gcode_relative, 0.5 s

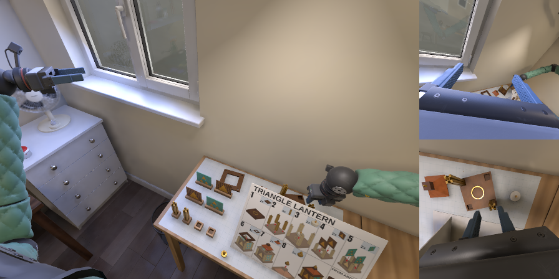R 669 -252 151, 21 5 -98, 23 -97 0, 38. L 585 607 608, 70 -71 -7, -69 -70 19, 110. Base. Camera 141 27 868, 70 23 -67, 31 -95 0

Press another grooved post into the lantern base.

T1 G91 G1 X9.1 Y96.5 Z54.3 A1.2 B-1.5 C10.5 S37.6
T2 G91 G1 X0.7 Y0.7 Z-0.6
